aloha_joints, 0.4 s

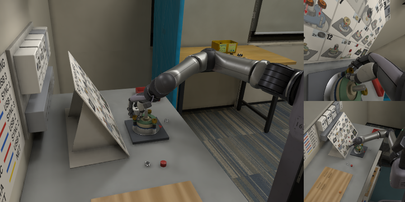R joints 116 87 60 110 -135 -90 95, 443 -462 75, 4 -13 -99, 33 -94 13, 14, tips 13 24 105, 20 51 106, 5 51 106, -8 34 55. Torso joints 662. Base. Camera 872 263 546, -51 -74 -43, -83 56 4
[2.019, 1.515, 1.054, 1.914, -2.348, -1.564, 1.660, 0.18, 0.013, 0.024, 0.105, 0.020, 0.051, 0.106, 0.005, 0.051, 0.106, -0.008, 0.034, 0.055, 0.662, 0.000, 0.000, 0.000]

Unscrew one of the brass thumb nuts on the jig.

[2.061, 1.777, 1.097, 1.969, -2.257, -1.112, 0.936, 0.00, 0.015, 0.046, 0.098, 0.018, 0.041, 0.102, 0.005, 0.044, 0.102, -0.008, 0.034, 0.053, 0.662, 0.000, 0.000, 0.000]
